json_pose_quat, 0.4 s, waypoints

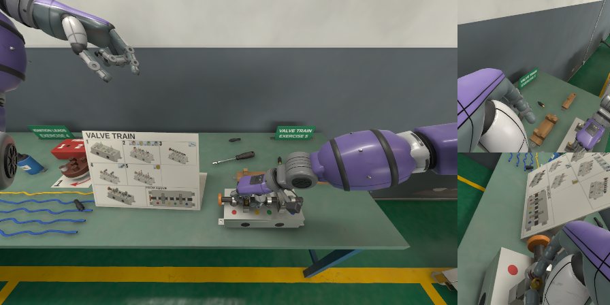R 377 -58 109, 1 4 -100, 31 95 4, 10, tips 18 29 106, 18 64 108, 6 43 74, -10 40 66. L 462 224 488, -41 -49 -77, -77 64 0, 25, tips 15 -19 125, 15 -75 125, 6 -43 74, -10 -40 66. Base. Head 0 42. Camera 116 0 576, 74 0 -67, 0 -100 0
{"right": {"position": [0.377, -0.058, 0.109], "rotation": [0.001, 0.159, 0.987, 0.023], "gripper": 0.010, "thumb": [0.018, 0.029, 0.106], "index": [0.018, 0.064, 0.108], "middle": [0.006, 0.043, 0.074], "ring": [-0.010, 0.040, 0.066]}, "left": {"position": [0.462, 0.224, 0.488], "rotation": [0.304, 0.400, -0.853, 0.142], "gripper": 0.025, "thumb": [0.015, -0.019, 0.125], "index": [0.015, -0.075, 0.125], "middle": [0.006, -0.043, 0.074], "ring": [-0.010, -0.040, 0.066]}, "base": [0.000, 0.000, 0.000], "head": [-0.001, 0.739]}

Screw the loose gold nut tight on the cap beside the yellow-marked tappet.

{"right": {"position": [0.377, -0.058, 0.110], "rotation": [-0.002, -0.040, 0.999, 0.021], "middle": [0.006, 0.044, 0.074], "ring": [-0.010, 0.041, 0.065]}, "left": {"position": [0.461, 0.224, 0.487], "rotation": [0.306, 0.400, -0.852, 0.143], "middle": [0.006, -0.043, 0.075]}, "head": [-0.013, 0.724]}
